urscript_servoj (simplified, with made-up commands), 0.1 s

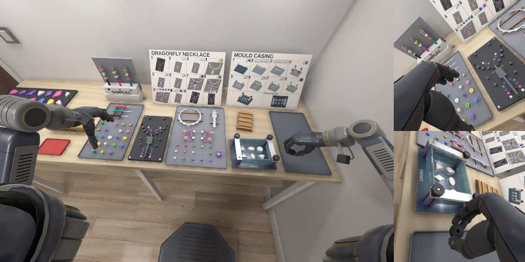R joints 76 65 -86 71 100 -71 -73, 474 -380 79, 1 -1 -100, 48 87 0, 18, tips 15 30 124, 23 63 125, 6 64 125, -10 43 56, -22 42 51. L joints 89 53 -61 119 58 -92 9, 404 368 230, 0 0 -100, -100 0 0, 96, tips 15 12 123, 21 -106 124, 4 -106 125, -13 -107 122, -28 -104 102. Torso joints 660. Base. Camera 107 6 663, 60 5 -80, 9 -100 0
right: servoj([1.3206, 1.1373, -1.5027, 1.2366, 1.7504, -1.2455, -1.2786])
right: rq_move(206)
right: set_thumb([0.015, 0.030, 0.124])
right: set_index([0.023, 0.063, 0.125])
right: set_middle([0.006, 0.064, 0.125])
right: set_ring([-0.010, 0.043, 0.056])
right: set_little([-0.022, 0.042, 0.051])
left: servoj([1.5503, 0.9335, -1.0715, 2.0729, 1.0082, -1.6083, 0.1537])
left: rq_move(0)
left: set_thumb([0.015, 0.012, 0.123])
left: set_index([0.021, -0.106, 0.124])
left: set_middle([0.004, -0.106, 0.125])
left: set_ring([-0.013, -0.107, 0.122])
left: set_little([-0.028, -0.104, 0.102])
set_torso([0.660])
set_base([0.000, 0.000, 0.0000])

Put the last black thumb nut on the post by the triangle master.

right: servoj([1.2332, 1.1822, -1.5024, 1.2335, 1.8144, -1.3695, -1.4158])
right: rq_move(245)
right: set_thumb([0.016, 0.043, 0.121])
right: set_index([0.022, 0.058, 0.123])
right: set_middle([0.006, 0.058, 0.123])
right: set_ring([-0.010, 0.044, 0.056])
right: set_little([-0.021, 0.042, 0.051])
left: servoj([1.5526, 0.9300, -1.0744, 2.0733, 1.0056, -1.6064, 0.1514])
set_torso([0.661])
